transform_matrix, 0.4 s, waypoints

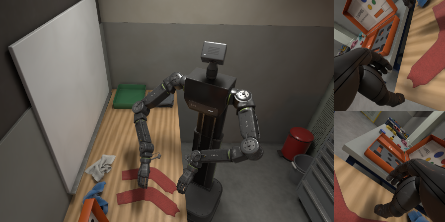R 584 -119 152, 22 13 -97, 87 42 26, 50, tips 13 8 104, 17 71 105, 4 70 105, -10 70 102, -23 73 92. L 500 76 153, 15 8 -99, -96 27 -12, 50, tips 13 -8 104, 17 -70 105, 3 -71 105, -11 -71 102, -23 -73 91. Base. Camera 1221 365 1254, -70 -40 -59, -51 86 2
right matrix: -0.437 0.871 0.224 0.584 0.899 0.417 0.131 -0.119 0.020 0.259 -0.966 0.152; gripper: 0.050; thumb: 0.013 0.008 0.104; index: 0.017 0.071 0.105; middle: 0.004 0.070 0.105; ring: -0.010 0.070 0.102; little: -0.023 0.073 0.092
left matrix: -0.254 -0.956 0.148 0.500 -0.961 0.267 0.077 0.076 -0.113 -0.123 -0.986 0.153; gripper: 0.050; thumb: 0.013 -0.008 0.104; index: 0.017 -0.070 0.105; middle: 0.003 -0.071 0.105; ring: -0.011 -0.071 0.102; little: -0.023 -0.073 0.091
base: 0.000 0.000 0.000

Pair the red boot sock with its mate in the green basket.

right matrix: -0.441 0.870 0.220 0.582 0.897 0.422 0.129 -0.123 0.020 0.254 -0.967 0.067; ring: -0.010 0.071 0.102
left matrix: -0.254 -0.956 0.144 0.500 -0.961 0.267 0.075 0.074 -0.110 -0.119 -0.987 0.068; middle: 0.003 -0.070 0.105
